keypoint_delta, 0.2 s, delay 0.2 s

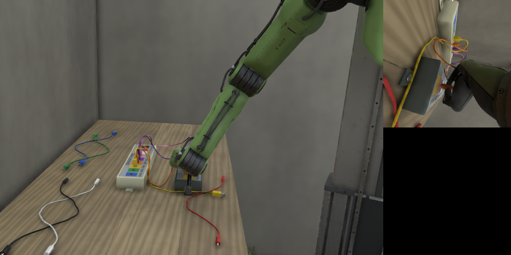R 19 481 1224, 47 45 76, -83 -6 55, 0, tips 15 36 105, 19 57 107, 6 46 63, -10 43 56. Base. Camera 543, 1 27 96, 100 -4 0

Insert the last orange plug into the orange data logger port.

R499509500500502499508503495t506523486i505478485m500500500r500500500
